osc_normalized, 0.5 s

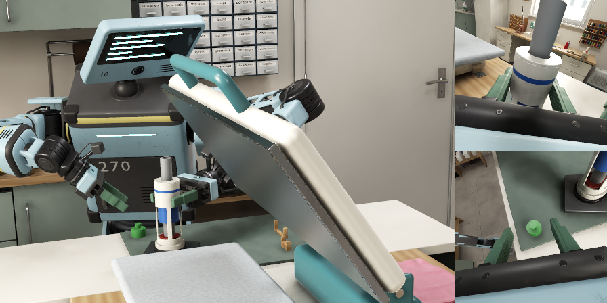R 470 32 100, -13 76 -64, 98 17 1, 63. L 610 160 147, 77 -63 -5, -63 -77 0, 57. Camera 2248 370 622, -98 -4 -22, -3 100 -3

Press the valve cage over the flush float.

[-0.026, 0.099, -0.307, 0.000, 0.000, 0.000, -0.14, 0.000, 0.001, 0.113, -0.023, -0.028, 0.002, 0.15]
